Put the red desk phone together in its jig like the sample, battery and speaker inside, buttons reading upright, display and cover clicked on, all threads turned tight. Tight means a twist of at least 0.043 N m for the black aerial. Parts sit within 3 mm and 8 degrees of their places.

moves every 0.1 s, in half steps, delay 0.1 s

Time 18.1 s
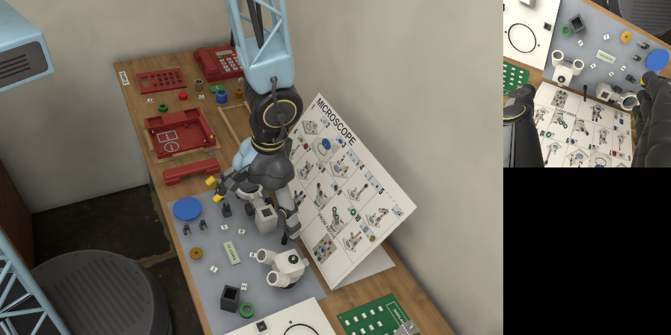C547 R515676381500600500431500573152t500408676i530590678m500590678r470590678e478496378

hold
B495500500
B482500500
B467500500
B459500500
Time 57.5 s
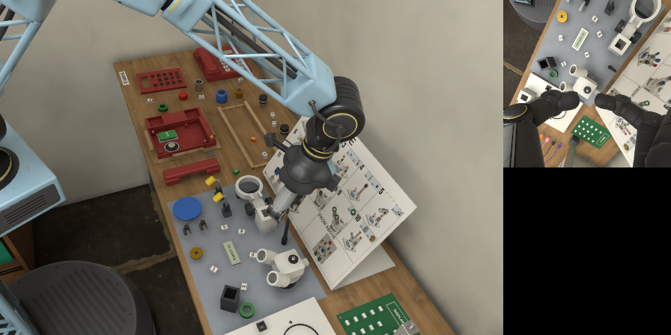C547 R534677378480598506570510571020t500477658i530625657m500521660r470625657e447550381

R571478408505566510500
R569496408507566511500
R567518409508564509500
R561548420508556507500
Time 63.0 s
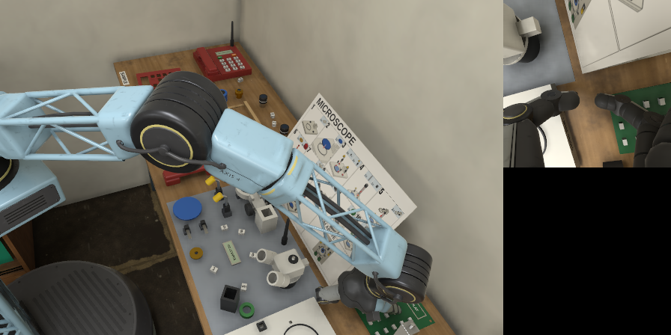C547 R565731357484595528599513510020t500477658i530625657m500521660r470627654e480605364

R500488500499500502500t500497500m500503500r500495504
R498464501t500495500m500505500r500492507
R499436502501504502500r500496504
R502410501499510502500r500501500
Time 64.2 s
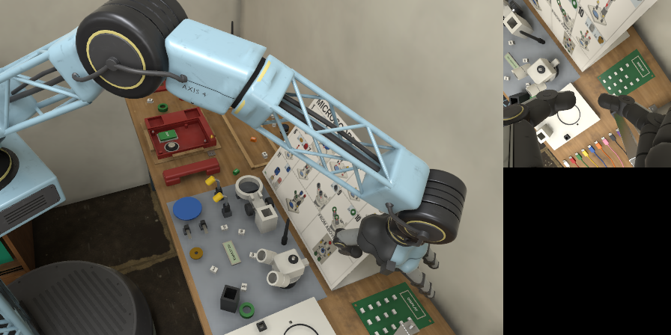C547 R570681356501596527591510460030t500472658i530625657m500526660r470625657e466573371

R521472498492570500500
R523484499491572502500
R524486497491572502500
R526484497489570503500
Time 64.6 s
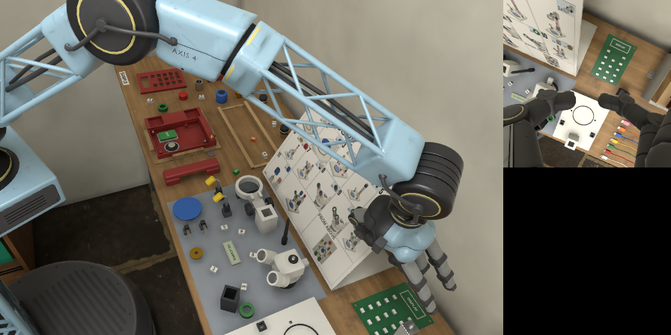C547 R575676355511598517559507419030t500472658i530625657m500526660r470625657e464568380

R526486497491570503500
R526486497490572505500
R525486495492572506500
R526490497491572508500
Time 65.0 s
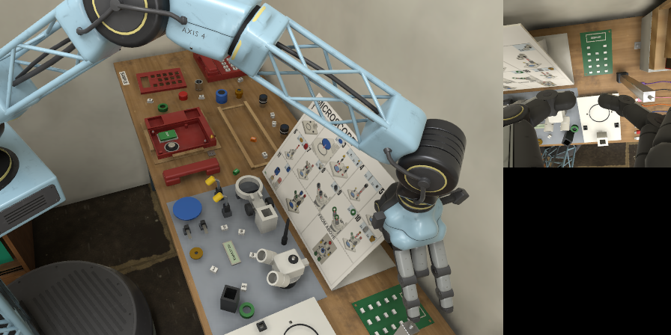C547 R581673354513599504510503401030t500472658i530625657m500526660r470625657e467571391

R526500495493572508500
R528514496495572509500
R528524496497572510500
R528532496497572510500
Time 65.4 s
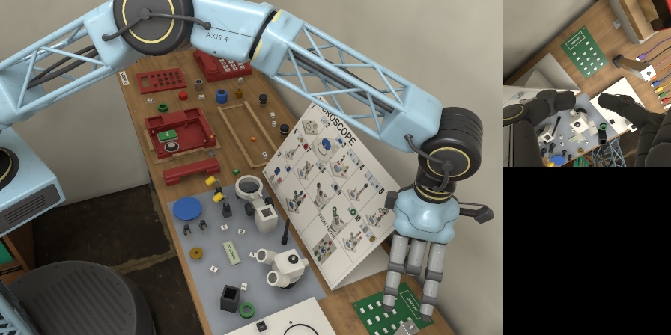C547 R586675353507600495458499409030t500472658i530625657m500526660r470625657e475583397

R528540496497572510500
R529546494499572510500
R528554492502568509500
R523560492504560507500
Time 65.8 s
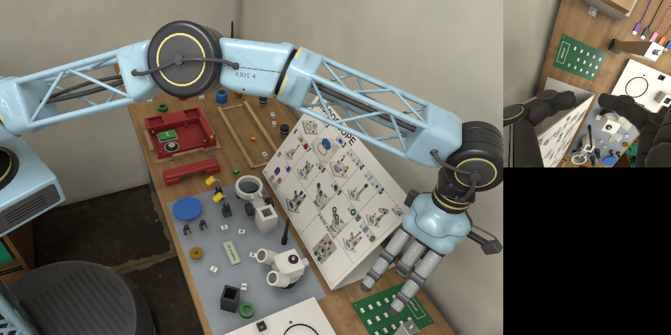C547 R592684352496600493419493442030t500472658i530625657m500526660r470625657e484603392

R519566493505550506500
R512584495503530503500
R505604497
R500610500
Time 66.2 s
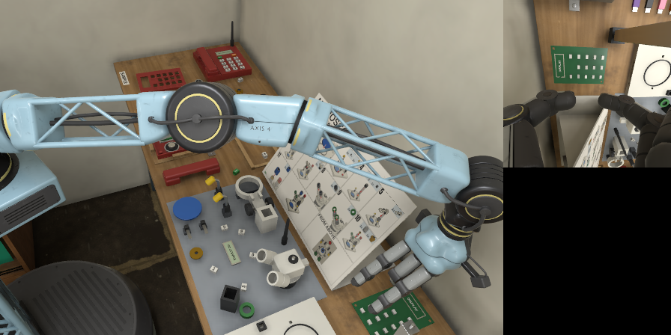C547 R594702351492600497408491463030t500472658i530625657m500526660r470625657e489621385

R499606502
R502598501
R502586501
R500566500
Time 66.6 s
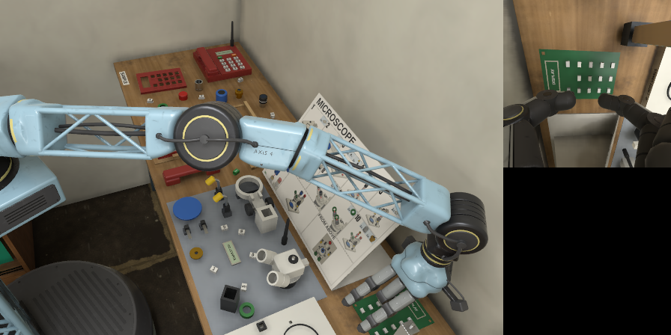C547 R594723351492600497408491462030t500472658i530625657m500526660r470625657e490632385

R500544500
R500522500
hold
hold
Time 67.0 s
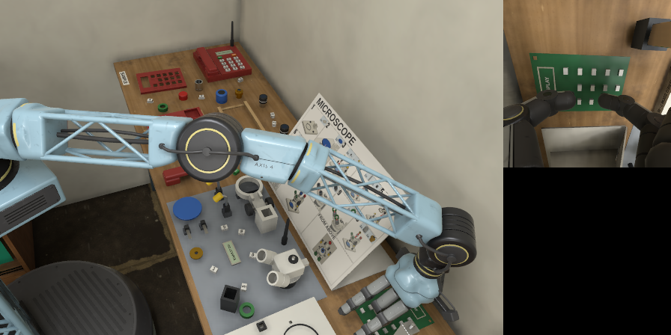C547 R594729351492600497408492462030t500472658i530625657m500526660r470625657e490635385

hold
hold
R500500500
R498504501499500502500
R498510501
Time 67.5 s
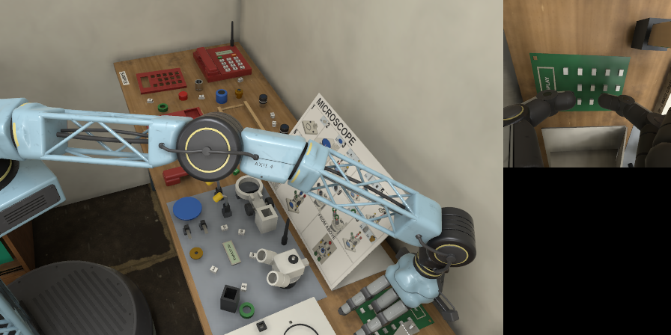C547 R594729351492600497408491462030t500472658i530625657m500526660r470625657e490636384

R498512501
R498510499
R498510501499502502500
R496512501
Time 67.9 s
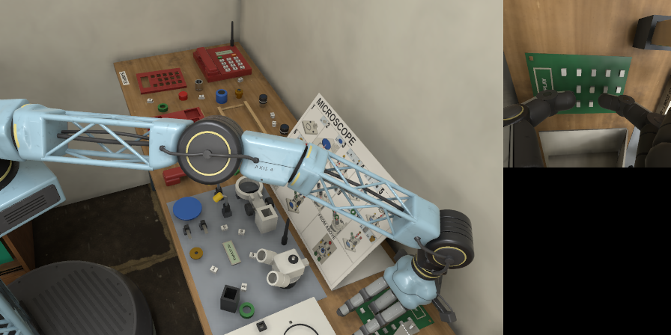C547 R594732352491600497408490463030t500472658i530625657m500526660r470625657e491638384

R498512501
R498510501
R500510500
R500512500
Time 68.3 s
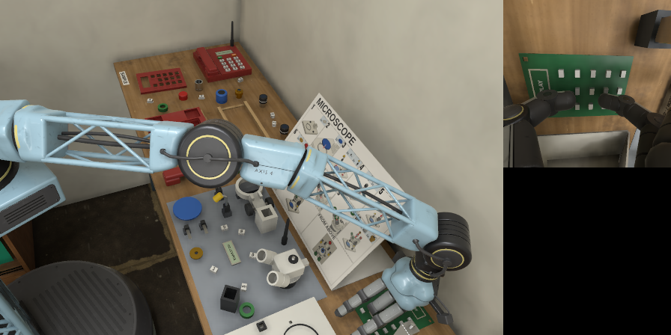C547 R593734352491599496408490463030t500472658i530625657m500526660r470625657e491639384

R498512499
R498512499
R500512500
R500510500
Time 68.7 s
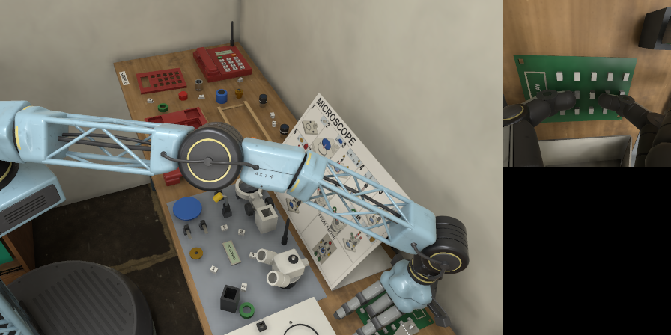C547 R593737352491599496408490463030t500472658i530625657m500525660r470625657e491641384

R500500500
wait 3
Rt500499501
hold
Rt500500501
Rt500504500m500496500
Rt500505500m500495500
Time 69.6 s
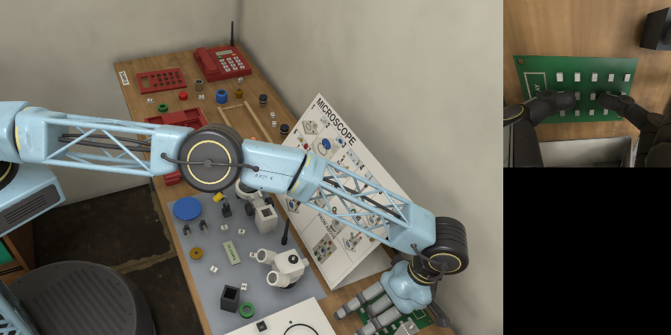C547 R593737352491600496408490463030t500472658i530625657m500525660r470625657e491641384

Rm500495500
Rt500504500m500495500
Rt500499500m500498499
Rt500500499i500497503m500495497r500497502
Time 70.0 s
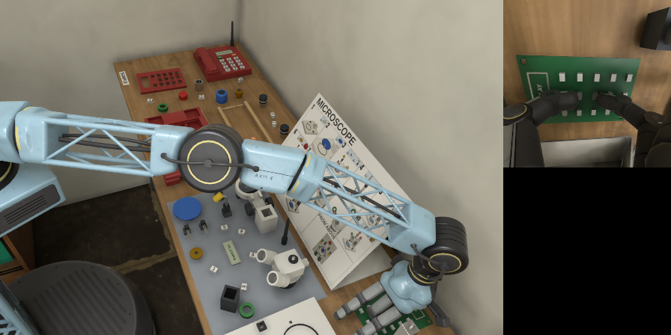C547 R593737352491600496408490463022t500476658i530625657m500522661r470625657e491641384

Rt500502498i500493506m500493496r500493506
Rt500503498i500493506m500492496r500493506
Rt500505498i500492506m500491496r500492506
Ri500492506r500492506
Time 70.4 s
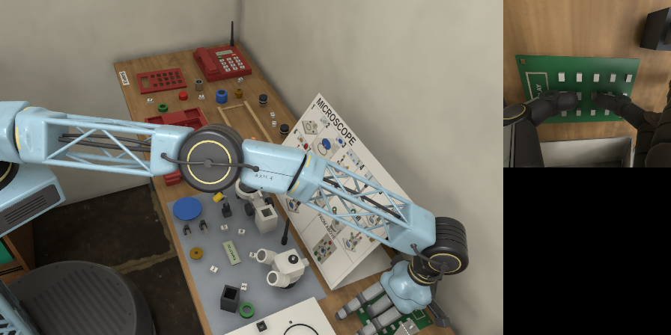C547 R593737352491600496408490463022t500475658i530618663m500521660r470617663e491641384

Ri500492506r500492506
R498502499i500492505r500492505
Ri500492505r500492505
Ri500492505r500492505
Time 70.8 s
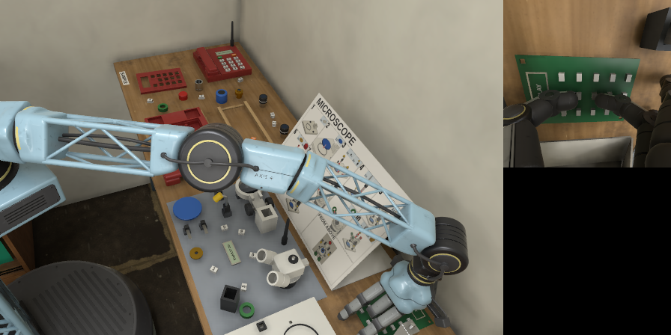C547 R593737351491600496408490463022t500475658i530608670m500521660r470607670e491641384

Ri500492505r500492505
Ri500492504r500492504
hold
hold
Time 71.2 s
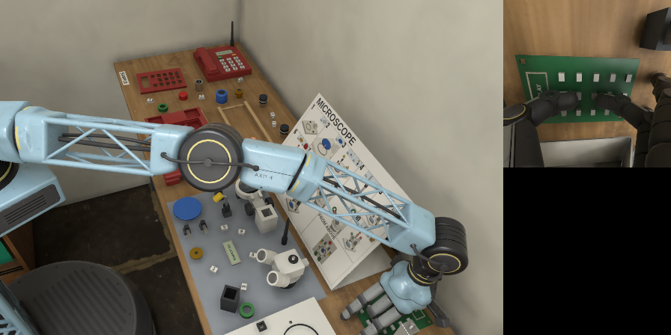C547 R593737351491600496408490463022t500475658i530600674m500521660r470599674e491641384

R500464500i500496502r500496502
R499424502
R501382502
R499368502
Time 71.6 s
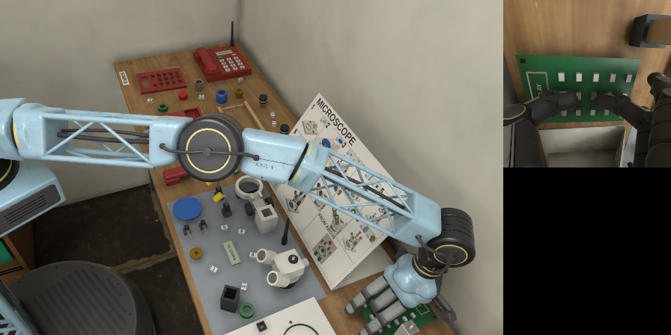C547 R593723352491600496408490463022t500475658i530596676m500521660r470595676e490631385

R500358500
R498356499
R498356499
R496360501499498502500
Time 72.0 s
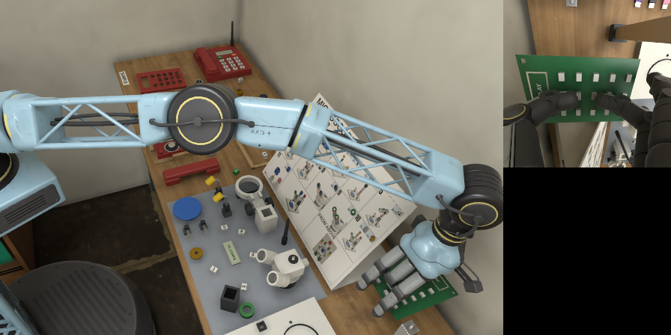C547 R593694352491600496407490463022t500475658i530596676m500521660r470595676e488617385

R489362509499488502500
R482376518500476500500
R475416528500468500500
R467464532499462502500
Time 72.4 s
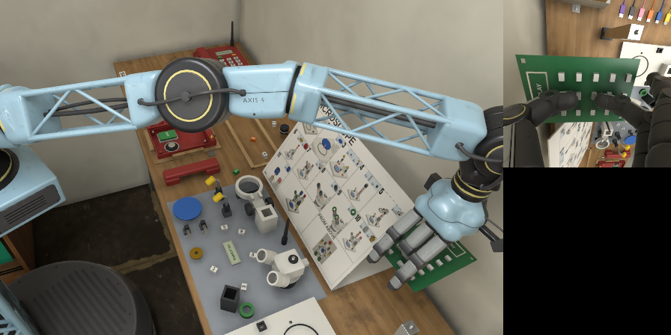C547 R590669355492600495414490450022t500475658i530596676m500521660r470595676e484602388

R467490534499460502500
R465490533500458500500e469428562
R459486540500452500500
R451488552498440499500
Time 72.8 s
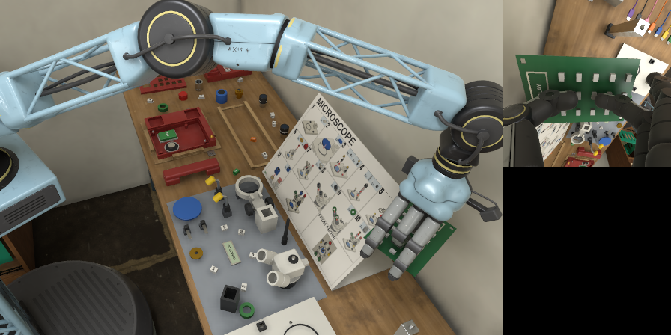C547 R583667362493600493434490425022t500475658i530596676m500521660r470595676e477586401

R442488560498428499500
R432484567500418500500
R426484572500412500500
R426488574500408500500
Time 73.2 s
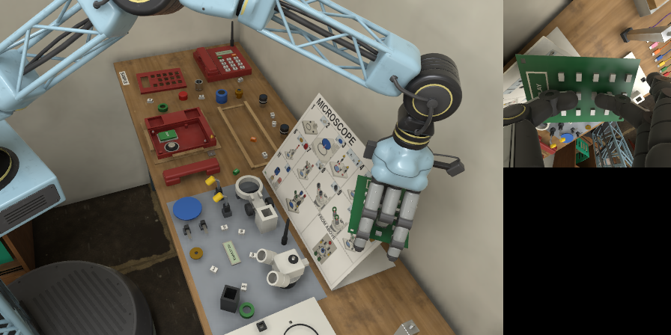C547 R570664375499600490486490402022t500475658i530596676m500521660r470595676e462565412

R426494574498408499500
R426506572499408502500
R426516574499408502500
R426522574500408500500
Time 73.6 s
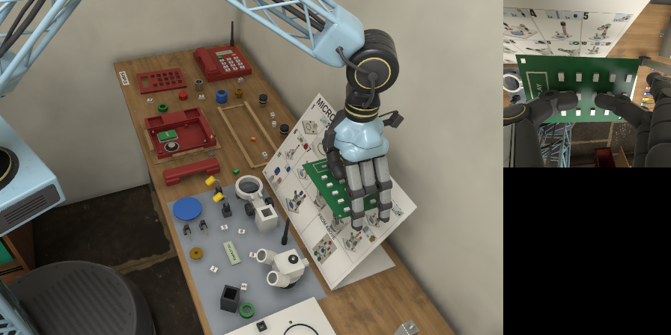C547 R555665391506599491551489415022t500475658i530596676m500521660r470595676e445549414

R426522574500408500500
R426522572500408500500
R429522571499408502500
R427522570501408502500
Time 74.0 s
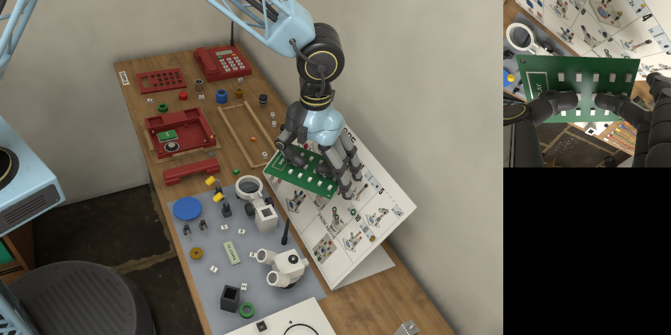C547 R539670406510599496593489466022t500475658i530596676m500521660r470595676e433540411

R427524570501408502500
R427530570502408501500
R428534573502408501500
R428538573500408500500
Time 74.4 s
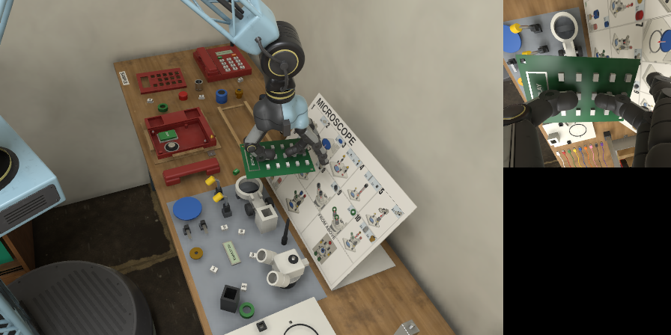C547 R524676422510599503594489532022t500475658i530596676m500521660r470595676e426535407

R429542571499408502500
R429546571499408502500
R429546571501408502500e512506481
R429546571502408501500e518508480
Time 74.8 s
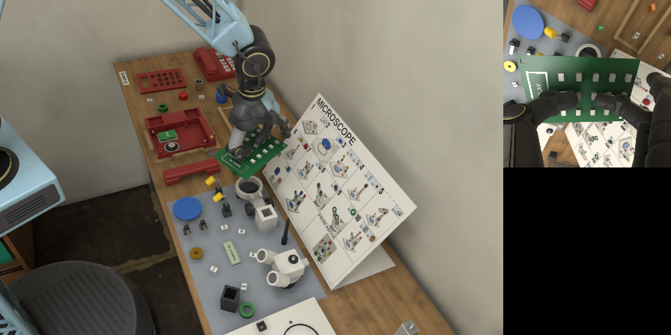C547 R509686437506600508553490584022t500475658i530596676m500521660r470595676e426535404

R429546571502408501500
R430546573501408502500
R430544573499408502500
R429544571500408500500
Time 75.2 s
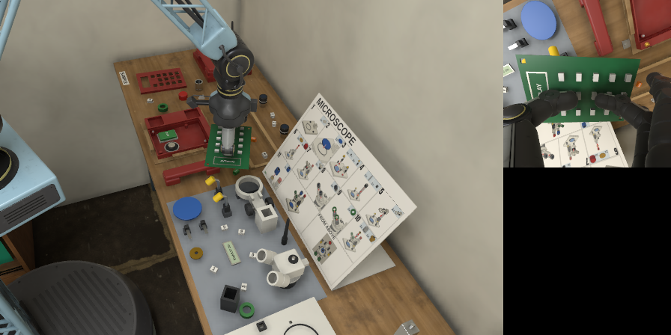C547 R494695452499600510489490599022t500475658i530596676m500521660r470595676e432538404

R428544573502408501500
R428546573501408502500
R430546573499408502500
R430544573500408500500
